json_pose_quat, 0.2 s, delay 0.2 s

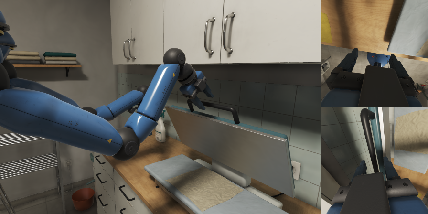R 743 -174 465, 72 0 -70, -70 0 -72, 52. L 683 216 242, 0 0 -100, 0 -100 0, 94. Camera 165 -710 597, 55 81 -20, 83 -56 0
{"right": {"position": [0.743, -0.174, 0.465], "rotation": [0.275, -0.652, 0.651, -0.274], "gripper": 0.052}, "left": {"position": [0.683, 0.216, 0.242], "rotation": [0.000, -1.000, 0.000, 0.000], "gripper": 0.094}}

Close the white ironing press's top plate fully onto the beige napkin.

{"right": {"position": [0.768, -0.174, 0.443], "rotation": [0.275, -0.652, 0.651, -0.276], "gripper": 0.000}, "left": {"position": [0.684, 0.216, 0.242]}}
